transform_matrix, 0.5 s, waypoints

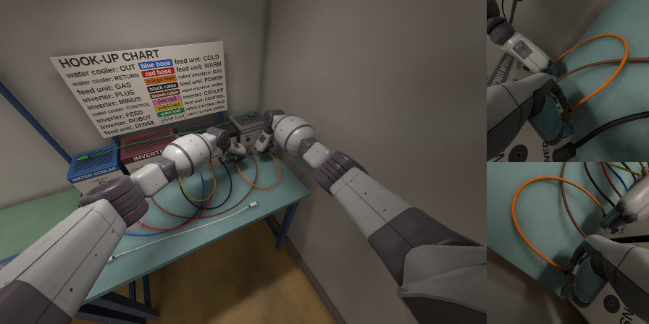R 898 -327 48, 41 -41 -82, -21 83 -52, 1, tips 25 43 133, 28 71 135, 9 56 78. L 844 -119 46, 27 15 -95, -25 96 8, 0, tips 24 -43 133, 28 -72 137, 9 -56 78. Base. Camera 130 -17 736, 70 -15 -69, -21 -98 0
right matrix: -0.890 -0.205 0.408 0.898 -0.379 0.830 -0.409 -0.327 -0.255 -0.519 -0.816 0.048; gripper: 0.001; thumb: 0.025 0.043 0.133; index: 0.028 0.071 0.135; middle: 0.009 0.056 0.078
left matrix: -0.931 -0.250 0.267 0.844 -0.215 0.965 0.152 -0.119 -0.296 0.085 -0.952 0.046; gripper: 0.000; thumb: 0.024 -0.043 0.133; index: 0.028 -0.072 0.137; middle: 0.009 -0.056 0.078
base: 0.000 0.000 0.000

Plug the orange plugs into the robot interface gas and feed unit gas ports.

right matrix: -0.890 -0.205 0.408 0.910 -0.379 0.830 -0.409 -0.321 -0.255 -0.519 -0.816 0.046; gripper: 0.000; thumb: 0.027 0.052 0.129; index: 0.029 0.062 0.130; middle: 0.009 0.056 0.077
left matrix: -0.931 -0.250 0.267 0.858 -0.216 0.965 0.152 -0.116 -0.295 0.084 -0.952 0.052; thumb: 0.026 -0.055 0.127; index: 0.029 -0.058 0.129
